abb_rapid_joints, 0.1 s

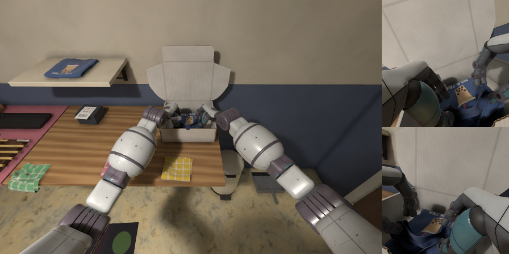R joints 57 23 -44 74 37 -35 36, 901 -42 862, 22 48 -85, 96 3 27, 28, tips 21 33 153, 30 82 155, 6 82 155. L joints 49 13 -26 80 18 -50 28, 895 68 868, 26 -28 -92, -96 0 -27, 28, tips 21 -34 153, 30 -82 154, 6 -83 154. Torso joints 524. Base. Head 0 43. Camera 166 0 1504, 73 0 -68, 0 -100 0
T_ROB_R: MoveAbsJ [56.7,22.9,-43.7,74.4,37.4,-34.7,36.5], vmax, fine, tool0;
T_ROB_R: g_MoveTo 28.4;
T_ROB_R: Set_thumb [21.4,33.4,153.2];
T_ROB_R: Set_index [29.8,82.3,154.7];
T_ROB_R: Set_middle [5.9,82.1,154.5];
T_ROB_L: MoveAbsJ [49.0,13.3,-25.8,79.7,17.9,-49.6,27.8], vmax, fine, tool0;
T_ROB_L: g_MoveTo 28.2;
T_ROB_L: Set_thumb [21.4,-33.7,152.9];
T_ROB_L: Set_index [29.8,-82.1,154.5];
T_ROB_L: Set_middle [5.5,-82.7,154.2];
Set_torso [524.0];
Set_base [0.0,0.0,0.0];
Set_head [0.0,43.1];

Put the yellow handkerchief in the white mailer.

T_ROB_R: MoveAbsJ [55.8,23.7,-43.0,77.2,35.6,-34.7,37.9], vmax, fine, tool0;
T_ROB_R: g_MoveTo 27.7;
T_ROB_R: Set_thumb [21.4,33.3,153.2];
T_ROB_R: Set_index [29.8,82.4,154.5];
T_ROB_R: Set_middle [5.8,82.2,154.2];
T_ROB_L: MoveAbsJ [48.0,13.7,-25.4,82.5,16.9,-50.1,28.3], vmax, fine, tool0;
T_ROB_L: g_MoveTo 28.0;
T_ROB_L: Set_thumb [21.4,-33.5,153.3];
T_ROB_L: Set_index [29.7,-82.6,154.6];
T_ROB_L: Set_middle [5.5,-82.6,154.2];
Set_base [0.0,0.1,0.0];
Set_head [-0.2,43.1];
